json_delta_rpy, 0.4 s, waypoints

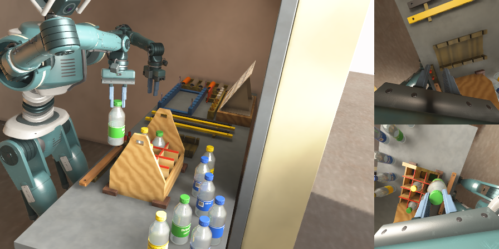R 342 -97 1098, 9 -15 -98, -87 -49 0, 29. L 322 360 1005, 0 0 -100, 86 -51 0, 32. Base. Camera 801 -1150 1539, -17 90 -40, 96 24 12

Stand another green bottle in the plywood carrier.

{"right": {"position": {"x": 41.4, "y": -2.6, "z": -46.3}, "rotation": {"roll": 0.1, "pitch": 0.1, "yaw": 0.0}, "grip": 0.21}, "left": {"position": {"x": 0.1, "y": -0.8, "z": 0.6}}, "base": {"forward": -0.1, "left": -0.1, "turn_left": 0.0}}
